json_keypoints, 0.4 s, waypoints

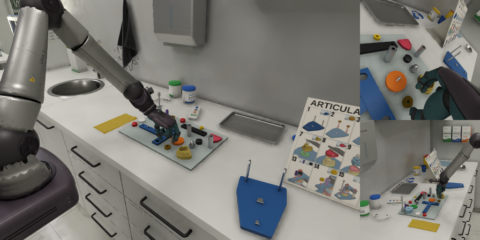R 534 -49 63, 1 -2 -100, 45 -89 2, 39, tips 15 20 124, 23 74 125, 6 74 125, -10 40 66, -21 39 60. Base. Camera -7 -563 549, 68 56 -48, 63 -78 -1
{"arm": {"points": [533.3, -46.7, 182.5, 521.2, -23.2, 61.8, 547.6, -75.8, 63.2], "thumb": [14.8, 20.1, 124.2], "index": [23.4, 73.7, 125.1], "middle": [6.0, 74.2, 125.4], "ring": [-9.8, 40.3, 66.2], "little": [-21.5, 38.9, 59.7]}, "base": [0.0, 0.0, 0.000]}

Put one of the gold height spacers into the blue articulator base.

{"arm": {"points": [534.2, -44.9, 145.4, 524.0, -23.0, 24.9, 548.0, -70.9, 26.0], "thumb": [15.4, 20.8, 123.7], "index": [24.4, 72.4, 125.1], "middle": [6.0, 72.3, 125.9], "ring": [-9.8, 40.2, 66.5], "little": [-21.4, 38.9, 59.6]}}
